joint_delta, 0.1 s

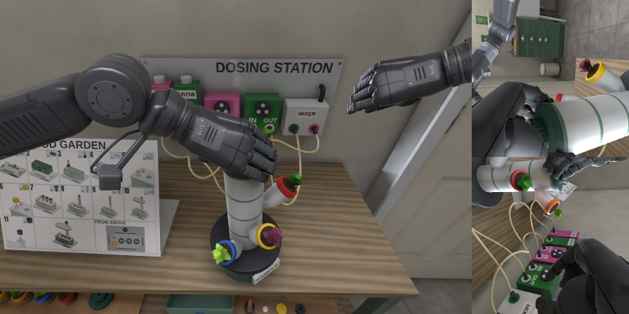R joints 99 63 -63 94 115 -69 -81, 539 -263 351, 70 12 -71, -16 99 0, 13, tips 15 27 124, 15 67 126, 6 43 74, -10 40 66, -21 39 59. L joints 106 40 -77 116 108 -51 -58, 421 -13 299, 57 -34 -75, 52 86 1, 68, tips 23 -8 125, 22 -91 126, 6 -90 126, -12 -87 122, -27 -87 109. Torso joints 246. Base. Head 0 33. Camera 126 -1 547, 79 0 -62, 0 -100 0

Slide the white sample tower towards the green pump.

R499501500502500501500501t500500501i500500500m500500500r500500499l501501499 L521499490514466511567486t495460491i498523498m499512498r500505500 B500500500
